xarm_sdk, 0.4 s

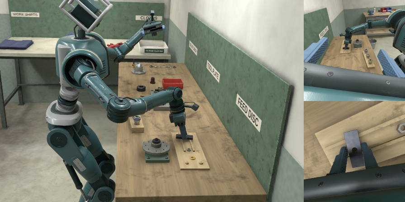R 515 -314 32, 29 -6 -96, -19 -98 1, 32. L 412 270 399, -2 -100 -7, -96 4 -28, 110. Base. Camera 215 -1731 758, 9 93 -36, 100 -9 4
right.set_servo_cartesian([515.4, -313.9, 32.1, 179.5, -17.1, -10.8])
right.set_gripper_position(247)
left.set_servo_cartesian([411.8, 270.1, 398.9, -103.7, -73.0, -168.3])
left.set_gripper_position(850)
base.move(0.0, 0.0, 0.0)

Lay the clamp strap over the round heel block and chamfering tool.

right.set_servo_cartesian([515.4, -313.9, 43.1, 179.5, -17.1, -10.8])
right.set_gripper_position(137)
left.set_servo_cartesian([411.8, 270.3, 399.1, -103.7, -73.0, -168.3])
base.move(0.1, 0.0, 0.0)
